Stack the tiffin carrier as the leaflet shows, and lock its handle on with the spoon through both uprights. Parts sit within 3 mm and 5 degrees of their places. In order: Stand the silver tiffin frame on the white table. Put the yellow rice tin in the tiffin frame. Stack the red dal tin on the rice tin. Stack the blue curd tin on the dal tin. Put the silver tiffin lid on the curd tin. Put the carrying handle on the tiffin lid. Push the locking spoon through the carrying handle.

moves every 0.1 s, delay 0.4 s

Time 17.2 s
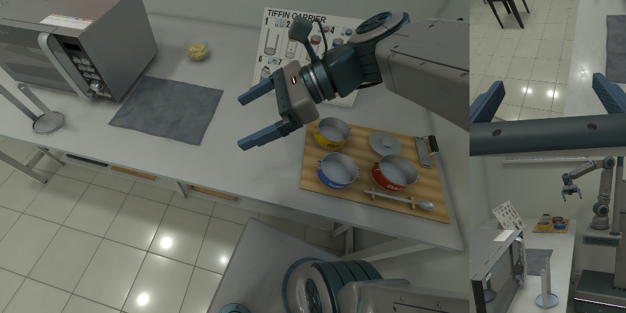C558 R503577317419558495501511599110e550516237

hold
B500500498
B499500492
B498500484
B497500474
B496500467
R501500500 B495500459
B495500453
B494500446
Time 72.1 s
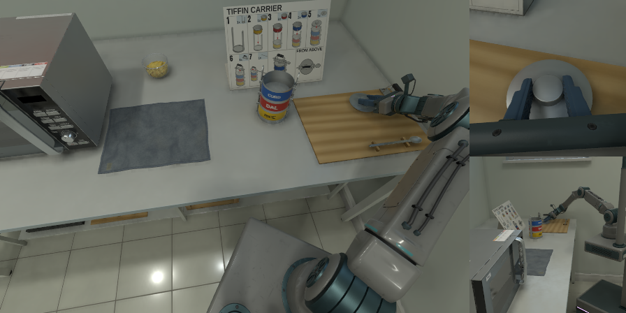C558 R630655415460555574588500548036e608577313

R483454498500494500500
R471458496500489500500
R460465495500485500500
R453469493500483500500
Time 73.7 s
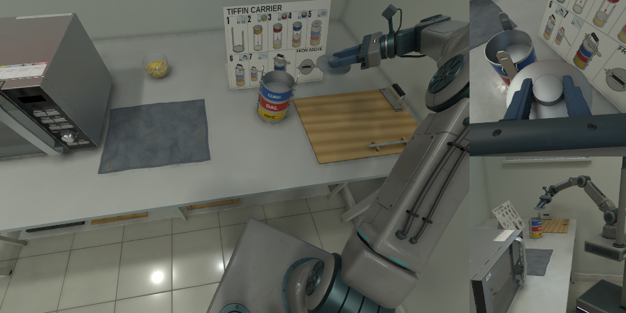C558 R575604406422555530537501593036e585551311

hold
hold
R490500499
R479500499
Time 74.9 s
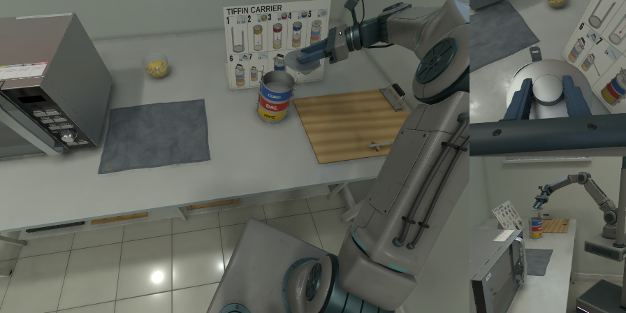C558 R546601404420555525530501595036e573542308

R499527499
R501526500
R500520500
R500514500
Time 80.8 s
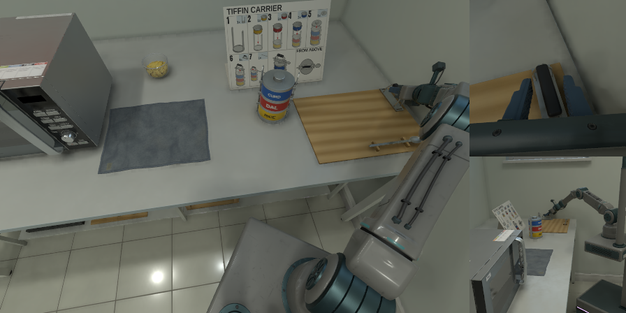C558 R663649422504558581600500495037e606578316

hold
R500500500
hold
hold
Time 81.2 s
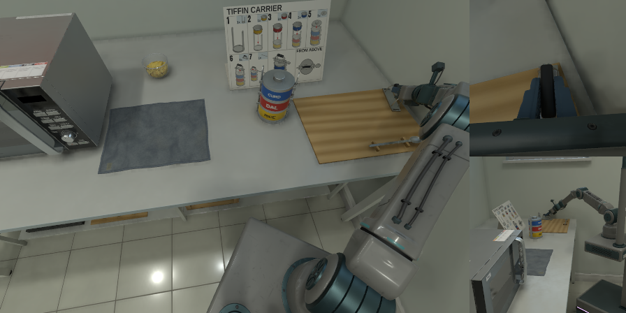C558 R663649422504558581600500495015e606578316

R500490500
R499478500
R495464499
R490457498500499500500
R477459496500493500500
R464466494500486500500
R454474492500483500500
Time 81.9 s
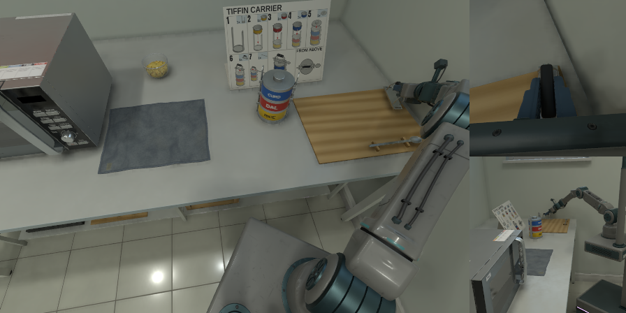C558 R662643422504558581600500495015e604573315

R449478491500482500500
R445479490500482500500
R446480490500481501500e484479493
R446480490500481501500
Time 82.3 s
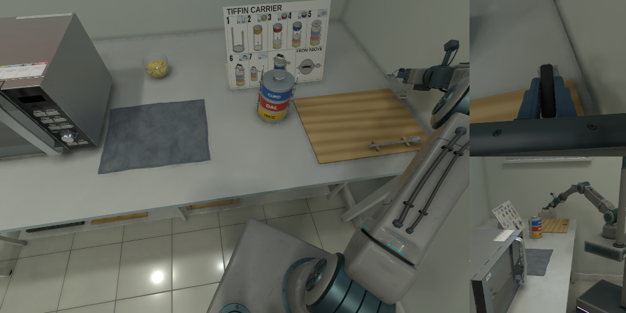C558 R651627420494558581600499508015e599561311

R446481490499482500500
R446481489499482500500
R446480489500482500500
R447481489500482500500
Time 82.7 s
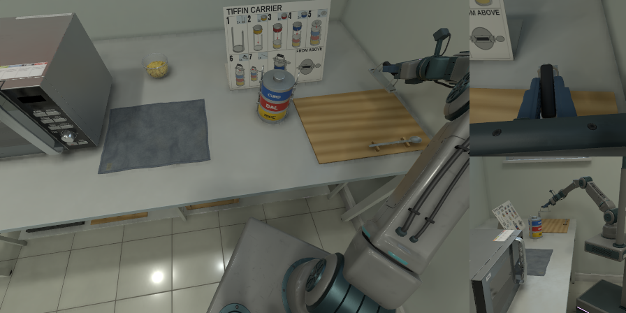C558 R629618416473557577594500533015e592551307

R447480488500481500500
R447480488500481500500
R447480489500482501500
R447480489500482501500
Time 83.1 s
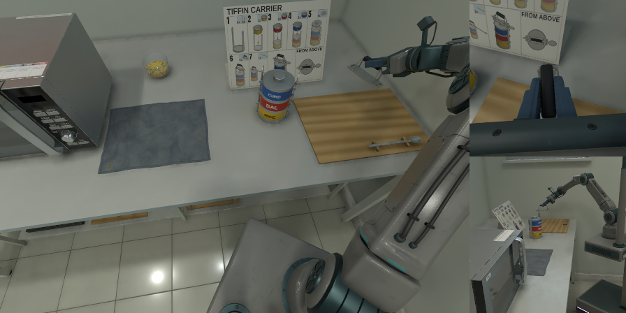C558 R607610411455558568583500556015e585544304

R448481488500482500500
R448480488500482500500
R448481487500482500500
R449485489500482500500
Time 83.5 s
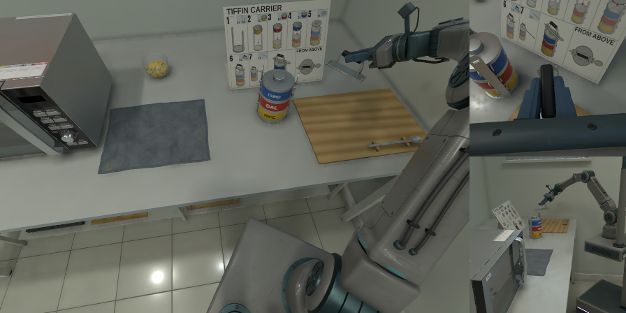C558 R584602406439558554566500575015e580539302

R450491492500483500500
R454503497499488500500
R460512502
R472515504500498501500
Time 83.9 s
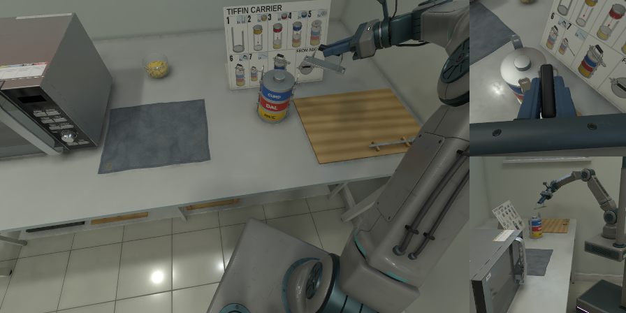C558 R562594401427558536544500590015e574537301

R483512504
R493507502
hold
hold
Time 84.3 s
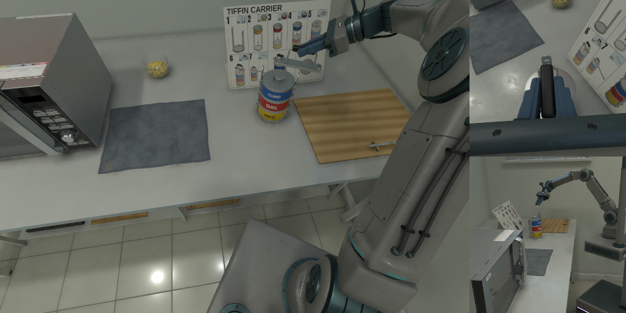C558 R544596400422558525531501595015e569538304

hold
hold
hold
R499499501
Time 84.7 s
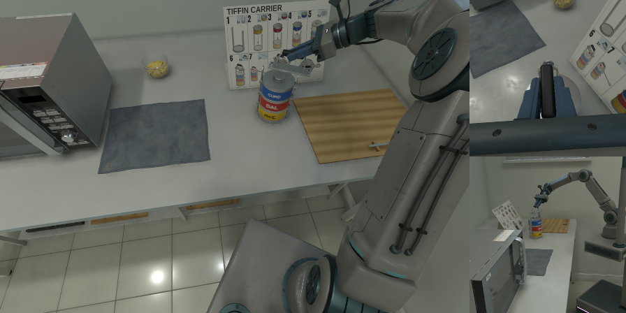C558 R541598401422558524530500595015e569538305

R496500501
R495500501
R494500501
R494499502
R494500502
R495500502
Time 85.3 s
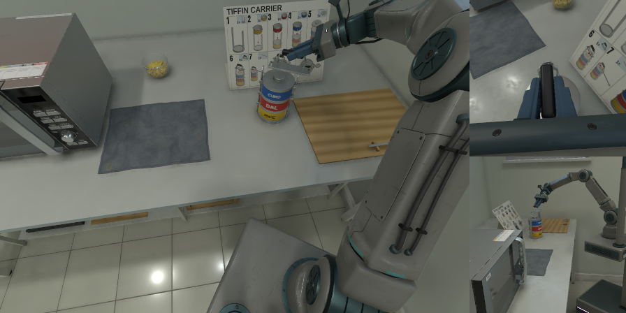C558 R540599401422558524530500595015e568538305

R495500502
R495501502
R495502502
R495502501
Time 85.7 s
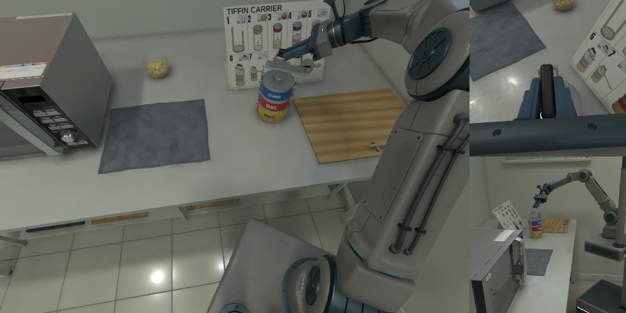C558 R538598402422558524530500595015e568538306

R495502501
R497503500
R499505500
R500506500
